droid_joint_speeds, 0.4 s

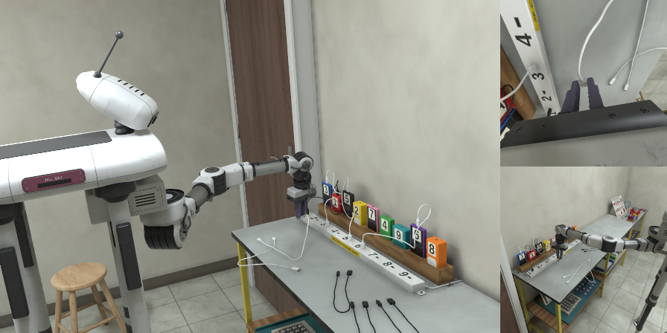R joints -56 96 94 58 -88 -92 73, 823 332 109, -4 16 -99, -97 -25 0, 16. Torso joints 611. Base. Camera 29 -1390 822, 32 91 -26, 93 -35 -10

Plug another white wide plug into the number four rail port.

[0.03, -0.18, -0.36, -0.25, -0.28, 0.16, -0.77, 1.00, 0.001, 0.000, 0.000, 0.000]
